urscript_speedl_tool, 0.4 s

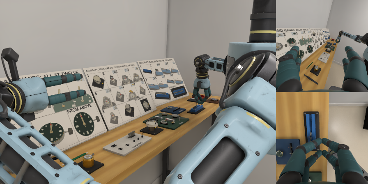R 354 325 1316, 9 99 14, 83 1 -56, 0, tips 19 -6 131, 19 6 131, -19 6 131, -19 -6 131. L -194 117 558, 21 7 98, 96 -22 -19, 112, tips 19 66 131, 19 -66 131, -19 -66 131, -19 66 131. Base. Camera 397, 0 21 98, 100 -1 0

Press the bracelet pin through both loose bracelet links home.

speedl(in_tool([0.036, -0.025, 0.007, 0.31, 0.00, 0.08]), a=5) # right
rq_move(255) # right
set_thumb([0.000, 0.000, 0.000]) # right
set_index([0.000, 0.000, 0.000]) # right
set_middle([0.000, 0.000, 0.000]) # right
set_ring([0.000, -0.002, 0.002]) # right
speedl(in_tool([0.000, 0.000, 0.000, 0.00, 0.00, 0.00]), a=5) # left
rq_move(0) # left
set_thumb([0.000, 0.000, 0.000]) # left
set_index([0.000, 0.000, 0.000]) # left
set_middle([0.000, 0.000, 0.000]) # left
set_ring([0.000, 0.000, 0.000]) # left
set_base([0.000, 0.000, 0.000])
